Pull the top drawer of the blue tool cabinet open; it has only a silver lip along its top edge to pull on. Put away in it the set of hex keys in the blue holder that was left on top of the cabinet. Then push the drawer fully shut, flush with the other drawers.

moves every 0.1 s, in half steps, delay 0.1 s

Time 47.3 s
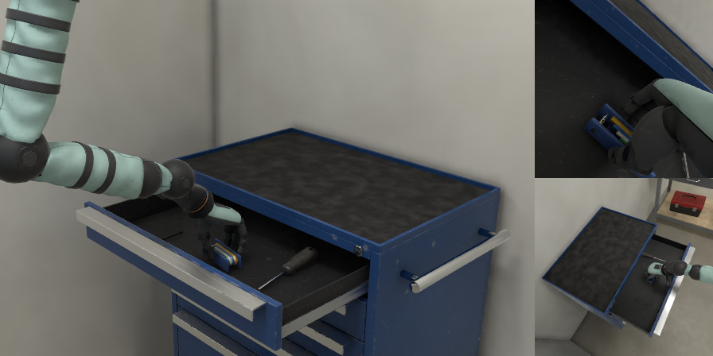C520 R476665585504600504572495570031t515523624i523570625m505567626r488565622l468564610e402585508

R500508500t503526493r500495498
R500508500
R501508501
R500498500
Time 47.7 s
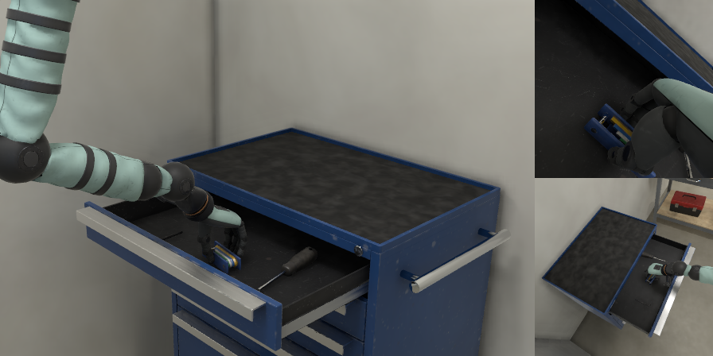C520 R476667585504600504572494570031t515523624i523570625m505567625r488564621l468564610e402585509

hold
Ri499488497r500497499
hold
hold
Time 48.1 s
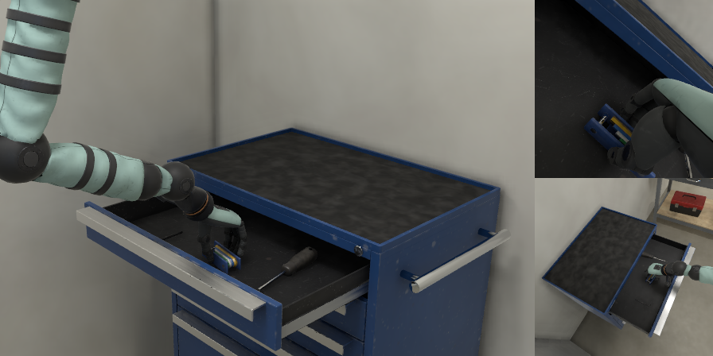C520 R476667585504600504572495570031t515522625i522570625m505567625r488564621l468564610e402585509

hold
Rt502523494i499489498m500492498
Rt501510498i500496499m500497499r500499500
R501498501t500499500i500500499m500500499r500501500
R500496503i500501500m500501500l500501500
R499490501r500501500
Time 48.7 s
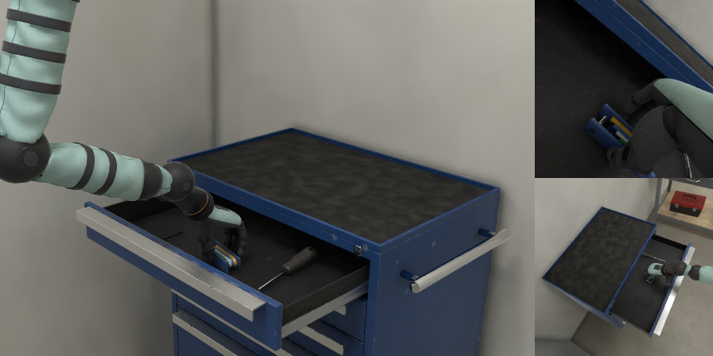C520 R476667585504600504572495570033t515521625i523570625m505568625r488565621l468564610e402585509

R500484500t500500499i500501500m500501500r500501500l500502500
R500468497501500499500t500498500i500502500m500502500r500502500l499503500
R499452499503500497500t500495500i501505500m500507500r499507500l499507500
R494438494507500493500t500493500i501508500m500510500r499512500l498511500
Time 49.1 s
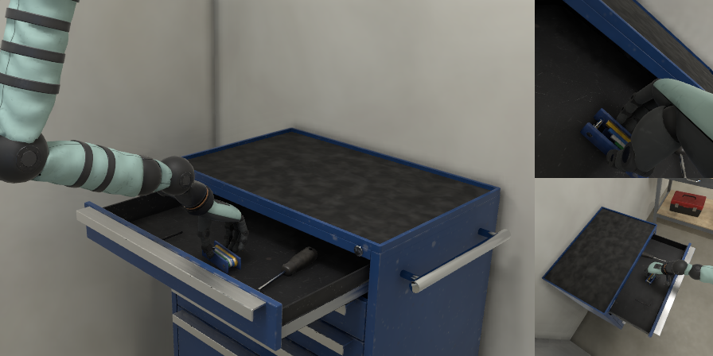C520 R476662585504600505572494570037t515519624i523572625m505569626r487567621l468566610e401585507

R491426492513500487500t500492500i501510500m500511500r499513500l497514500
R483424483517500483500t500495500r499510500l498511500
R476428476518500481500i500503500
R457446458520500480500
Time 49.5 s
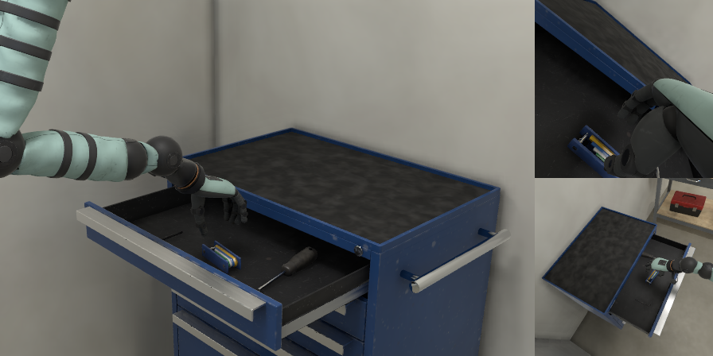C520 R474647584513598513570481568056t515511625i524583626m505581626r486581621l465581610e393580500

R437468442521500478500e434432427
R425486430521500478500
R427496426520500480500
R425500428520500480500
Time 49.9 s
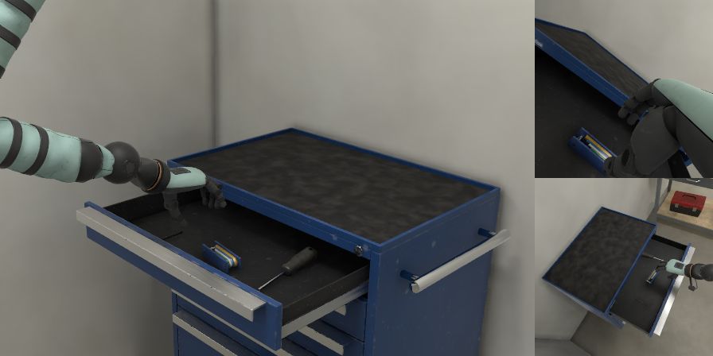C520 R463638572528592527566461564057t515510625i524583626m505582626r486583621l464583610e379567486

R424500426520500480500
R424500426518500481500
R425504428518500481500
R428520430520500480500
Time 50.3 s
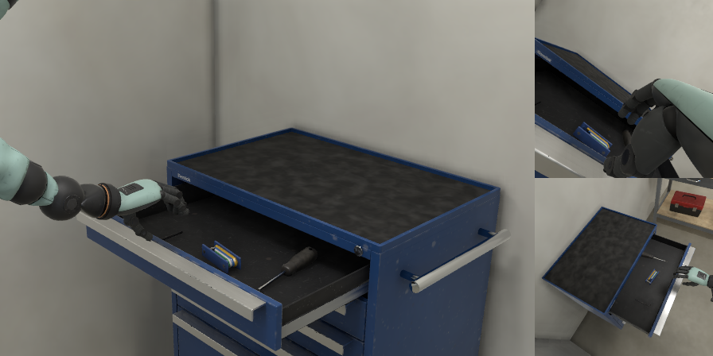C520 R447636557541582540559443557057t515510625i524583626m505582626r486583621l464583610e370553477

R437538439518500481500
R461566462511500489500
R484588485
R497588497
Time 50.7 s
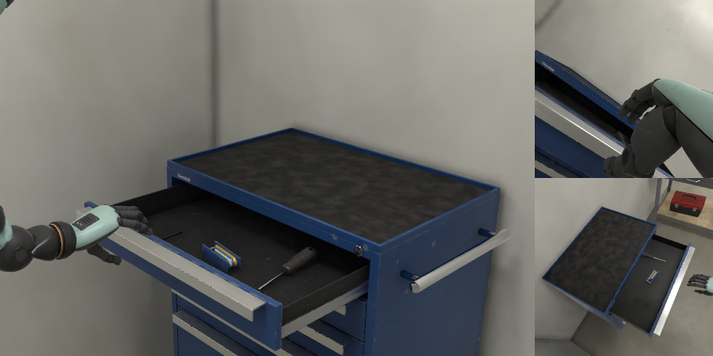C520 R434644545551571549550429550057t515510625i524583626m505582626r486583621l464583610e371554478

R500578500
R501558501
R501538501
R500520500
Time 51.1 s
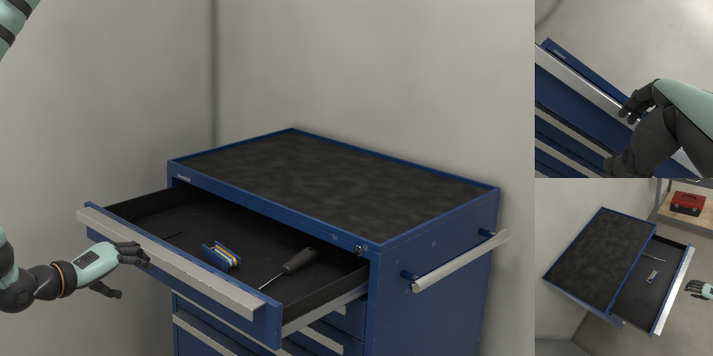C520 R434661545551570550550429549057t515510625i524583626m505582626r486583621l464583610e379567486

hold
hold
hold
R511500511
